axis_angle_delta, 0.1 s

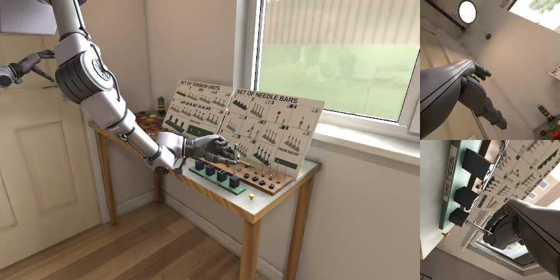R 179 -692 102, -17 -98 -13, 98 -18 2, 5, tips 16 37 124, 21 57 126, 5 57 125, -12 43 56, -28 40 51. L 289 257 339, 92 -15 -37, -34 20 -92, 96, tips 15 12 123, 26 -105 124, 5 -106 125, -16 -106 122, -40 -102 103. Base. Camera -482 -909 434, 85 39 -35, 42 -91 1

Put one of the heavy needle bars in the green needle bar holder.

right position: 0.0 0.0 -0.4; gripper: 0.0; thumb: 0.1 0.9 -0.3; index: 0.0 -0.6 -0.3; middle: 0.0 -0.3 -0.2; ring: 0.0 0.0 0.0; little: 0.0 -0.1 0.1
left position: 0.0 0.0 0.0; rotation: -0.09 0.99 0.07 0.1; index: 0.0 0.0 0.0; middle: 0.0 0.0 0.0
base: 0.0 0.0 0.0
